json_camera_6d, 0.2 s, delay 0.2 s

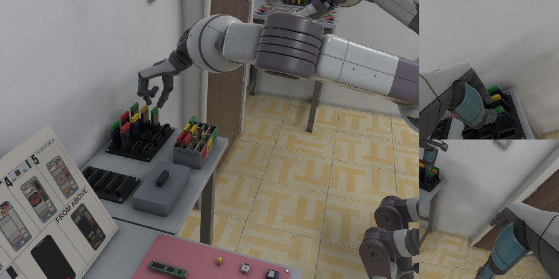R 279 -304 1443, -4 85 53, -83 -32 45, 119, tips 21 -14 152, 30 130 154, 6 130 155. L -178 -123 1355, -13 83 55, 98 20 -7, 6, tips 21 -39 153, 24 -77 155, 9 -54 93. Base. Camera 738, 4 -85 -53
{"right": {"position": [0.279, -0.304, 1.443], "rotation": [-0.553, 0.425, -0.716, -0.832, -0.319, 0.454], "gripper": 0.119, "thumb": [0.021, -0.014, 0.152], "index": [0.030, 0.130, 0.154], "middle": [0.006, 0.130, 0.155]}, "left": {"position": [-0.178, -0.123, 1.355], "rotation": [0.170, -0.524, 0.835, 0.977, 0.201, -0.073], "gripper": 0.006, "thumb": [0.021, -0.039, 0.153], "index": [0.024, -0.077, 0.155], "middle": [0.009, -0.054, 0.093]}, "base": [0.000, 0.000, 0.000]}

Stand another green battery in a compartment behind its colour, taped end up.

{"right": {"position": [0.280, -0.304, 1.442], "rotation": [-0.554, 0.425, -0.716, -0.832, -0.319, 0.454], "gripper": 0.119, "thumb": [0.021, -0.014, 0.152], "index": [0.030, 0.130, 0.154], "middle": [0.006, 0.130, 0.155]}, "left": {"position": [-0.178, -0.111, 1.361], "rotation": [0.170, -0.524, 0.834, 0.977, 0.201, -0.073], "gripper": 0.005, "thumb": [0.021, -0.039, 0.153], "index": [0.023, -0.076, 0.155], "middle": [0.009, -0.054, 0.093]}, "base": [0.000, 0.000, 0.000]}
